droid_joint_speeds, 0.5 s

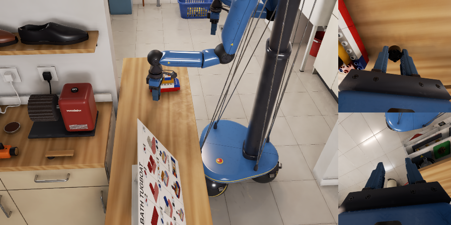R joints 1 -31 141 0 -110 -1, 237 -217 157, 0 0 -100, 0 100 0, 50. L joints 17 4 90 0 -94 -17, 448 328 42, 0 0 -100, 0 100 0, 31. Torso joints 832. Base. Camera 100 1519 1034, 17 -73 -67, -97 -23 0

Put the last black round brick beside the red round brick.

[0.00, 0.00, 0.00, 0.00, 0.00, 0.00, 0.47, -0.20, 0.03, 0.34, 0.00, -0.38, -0.32, 1.00, 0.000, 0.000, 0.000, 0.000]
